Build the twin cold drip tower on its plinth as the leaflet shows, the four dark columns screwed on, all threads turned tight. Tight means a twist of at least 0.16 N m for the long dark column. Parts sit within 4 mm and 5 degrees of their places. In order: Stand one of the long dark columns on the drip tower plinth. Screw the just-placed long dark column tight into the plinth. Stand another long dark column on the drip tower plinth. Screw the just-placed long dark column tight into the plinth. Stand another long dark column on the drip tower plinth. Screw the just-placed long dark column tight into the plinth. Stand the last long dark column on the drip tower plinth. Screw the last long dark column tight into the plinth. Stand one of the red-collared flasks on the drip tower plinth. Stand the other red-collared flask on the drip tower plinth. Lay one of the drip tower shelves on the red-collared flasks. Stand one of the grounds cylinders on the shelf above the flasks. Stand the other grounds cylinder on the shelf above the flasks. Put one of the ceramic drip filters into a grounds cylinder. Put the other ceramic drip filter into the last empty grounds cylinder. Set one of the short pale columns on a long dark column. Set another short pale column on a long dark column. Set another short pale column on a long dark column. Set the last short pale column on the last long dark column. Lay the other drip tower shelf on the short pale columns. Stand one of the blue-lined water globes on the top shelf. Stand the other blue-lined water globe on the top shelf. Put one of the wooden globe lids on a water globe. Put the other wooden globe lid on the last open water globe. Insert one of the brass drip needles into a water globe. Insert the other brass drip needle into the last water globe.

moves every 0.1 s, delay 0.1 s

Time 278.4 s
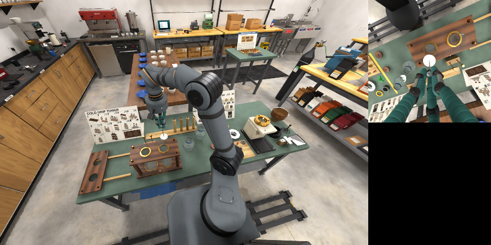C546 R467631368500600501416500445012e515552334

R497514490
R499513498
hold
R500500499500500501500
hold
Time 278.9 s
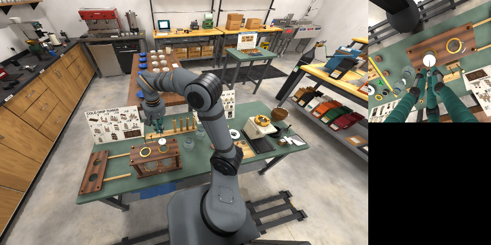C546 R465635363500600500416500445012e514551331

R500500500
hold
hold
R499500500
hold
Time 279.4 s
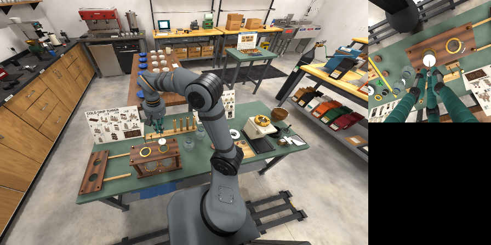C546 R465635364499600500416500445012e514551331

hold
hold
R500505500
R500511500
R500511500499500500500
R500509499
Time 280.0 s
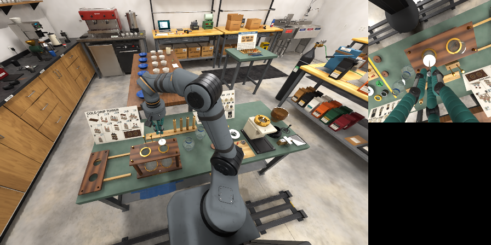C546 R465638364500600500416500445012e513552332

R501508500
R501507500
R500504500
hold
hold
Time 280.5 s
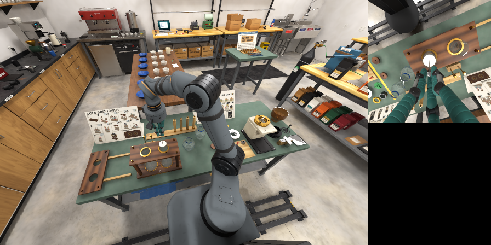C546 R465642363499600499416499445012e513553332

hold
hold
hold
R500499500
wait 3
R500510500
R500519500
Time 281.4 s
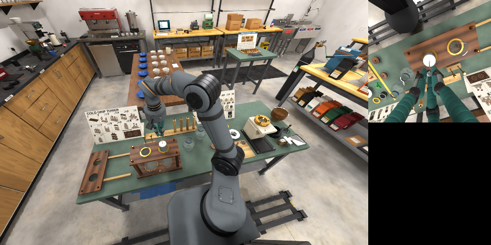C546 R465642364499600499416499445012e513553332

R500524499
R500524500
R501525500
R500525500
R500524500
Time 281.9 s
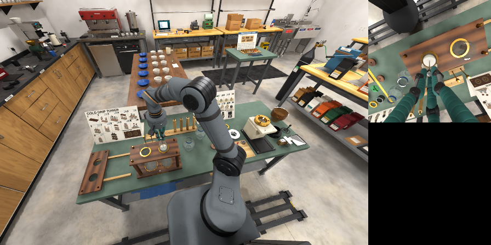C546 R465656363500600499416499445012e510557335

R500521500
R500516500
R500510500
R500505500
hold
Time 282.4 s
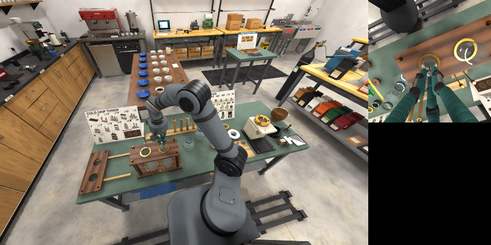C546 R465664364499600499416499446012e508559336

hold
hold
R500502500500500500533
hold
hold
hold
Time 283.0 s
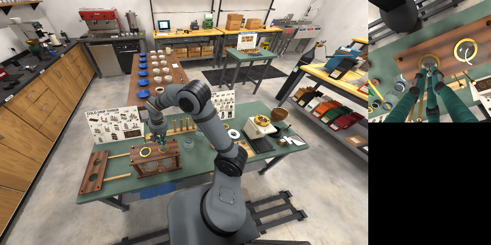C546 R465665363499600500416499445019e508560336

hold
hold
hold
hold
R500494500
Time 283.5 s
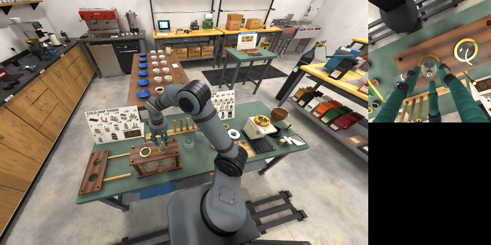C546 R465665363499600500416499446045e508560336

R501484500500502500500
R500477501500506500500
R500476500500512500500
R495481503500516499500
R489489509499518499500
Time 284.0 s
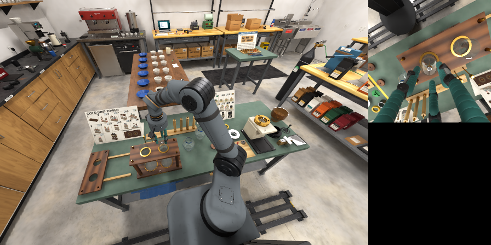C546 R465655364499600500410499457045e510556335

R483499513499519499500
R481507515500519499500
R480511515500518499500
R480512515500518499500
R481512514500519499500
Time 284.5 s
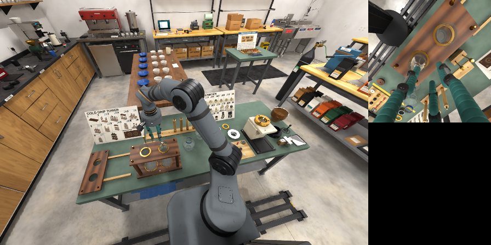C546 R457656370501600498401501488045e501561340

R481512514500519500500
R481511515501518500500
R481511515501518500500
R481512514500518500500
R480513514500518500500
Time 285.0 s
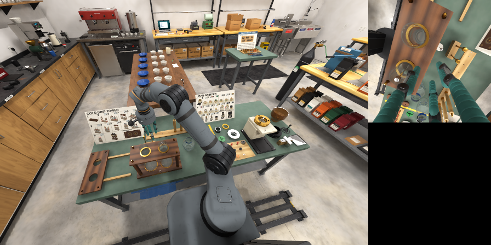C546 R445663379502600497404503527045e487572348

R481514514501518500500
R482516512501519500500e484523509
R485518510501519500500
R487521509500518499500
R490523507500518500500
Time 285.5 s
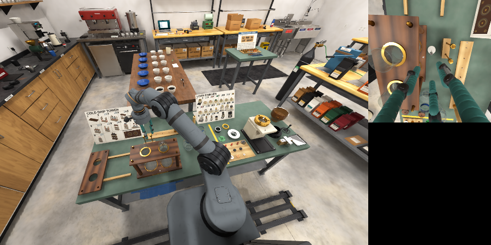C546 R436672385503600496419505559045e477584354

R493525503500518500500
R497525501501518500500
R499526500501518500500
R500527499500519500500
R500527498500519500500
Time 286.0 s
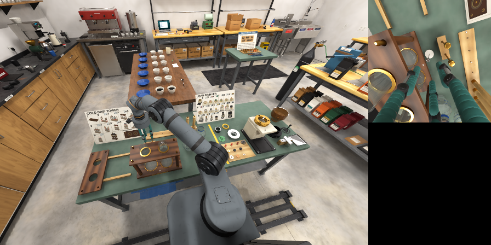C546 R433684386503600495442506581045e475591356

R500525498500518500500
R500524498500517500500
R500521499500515500500
R500517499500511500500
R501510500500507500500
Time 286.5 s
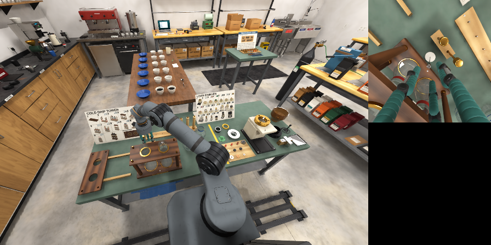C546 R433699385502600493474507596045e474600357

R501504500
R500500500
hold
hold
R501511496
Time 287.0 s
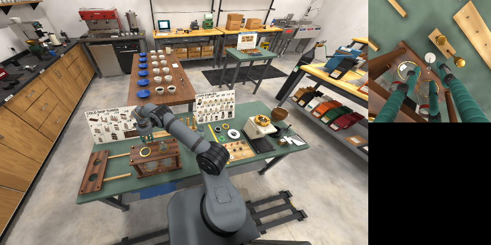C546 R433701385501600493478507597045e474601357

R502521493
R501524495
R500520498
R500512499
hold
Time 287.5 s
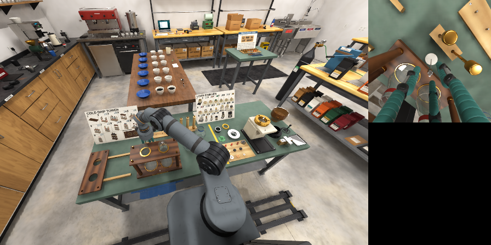C546 R434711383502600493478507597045e473606357

hold
hold
R500500500500500500461
hold
hold
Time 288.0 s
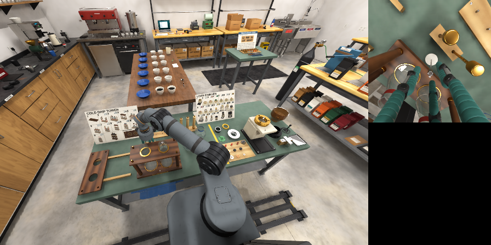C546 R434711383501600493478507597042e473606357

hold
hold
hold
hold
hold
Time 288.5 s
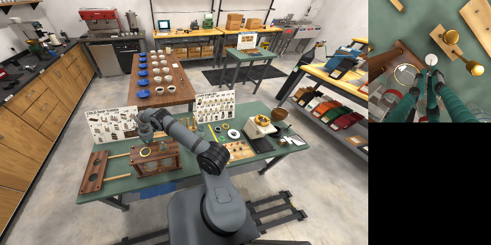C546 R434711383501600493478507597013e473606357

hold
hold
R500490500
R500479500e505488498
R500469500
R501463500
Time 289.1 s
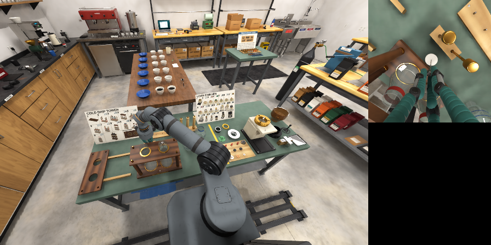C546 R434707383501600493478507597012e474604356

R501456501
R500451502
R501448503
R501447505
R501447506
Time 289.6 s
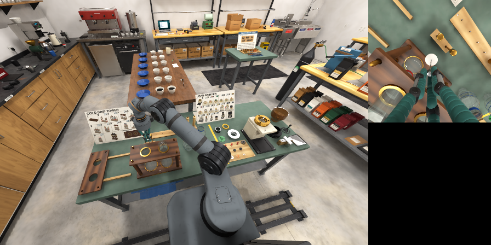C546 R434679384501600493478507597012e478585354

R501446506
R501446503
R501446498
R501449487
R501454475
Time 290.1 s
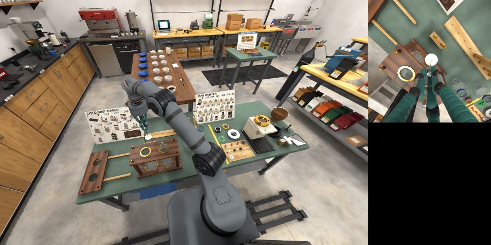C546 R435649385500600493478507597012e479573350

R502463462
R502471455e513476473
R501477453e514479472
R501484456499500500500e512483476
R501499469
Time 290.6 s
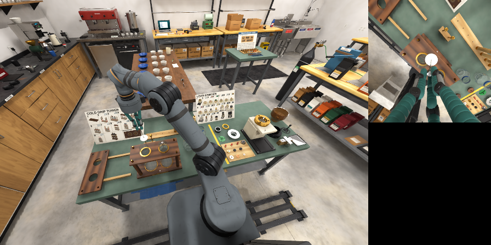C546 R435632364500600494478506597012e486560336

R500511483
R500511494
R500505499
hold
hold
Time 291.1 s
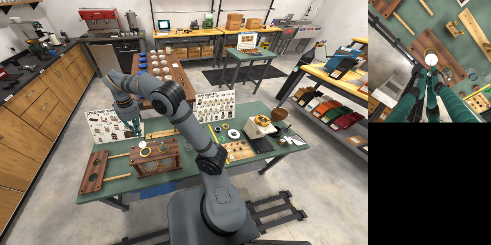C546 R436634357501600493478507597012e488559334

R500506499
R500512498499500501500
R500512498
R500509499
R501508500
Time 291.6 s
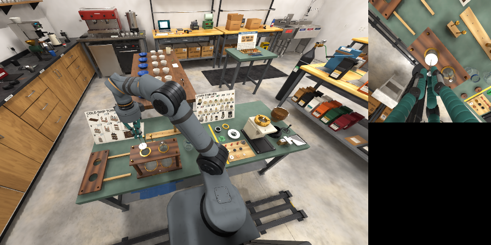C546 R436639356500600492478508597012e488560334

R500507500
R500504500
hold
R500500500
hold
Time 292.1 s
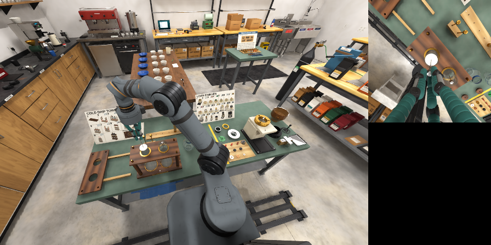C546 R436641356500600492478507597012e488560335

R500502500
R500509500
R500518500
R500523500
R500524500
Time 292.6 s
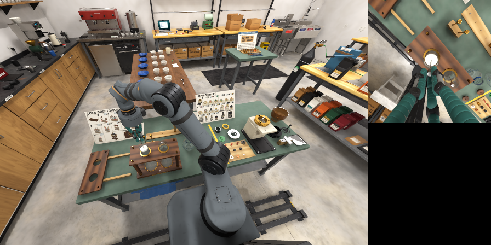C546 R436648356500600492478508597012e487562335

R500525500
R500525499
R500523500
R500521500
R500516500
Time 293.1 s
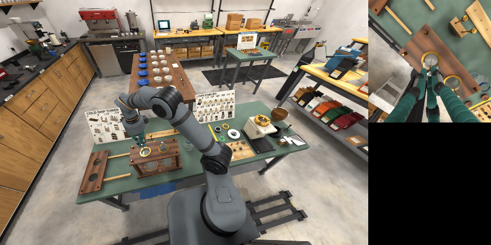C546 R436661356500600492478508597012e485566337

R500511500
R500505500
hold
hold
R500501500500500500540
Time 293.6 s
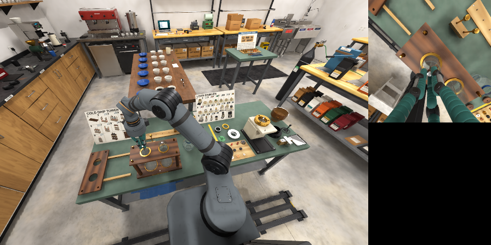C546 R436664356500600493478507597012e485567338

R500501500500500500540
R500501500500500500540
R500500500500500500537
hold
hold
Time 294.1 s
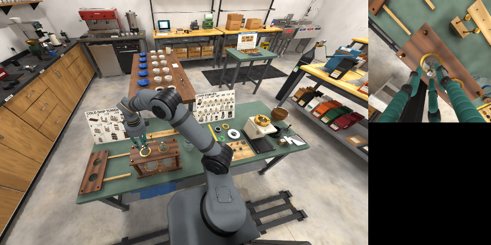C546 R436664356500600493478507597044e485567338

hold
hold
R500494500
R500483501500499500500
R503475507501495500500
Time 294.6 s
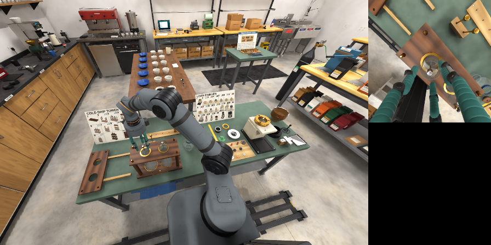C546 R436661357500600493477507597055e486566337

R508473515502490499500
R514483527503486499500
R520500538504484499500
R524512544504484500500
R525514545504484500500
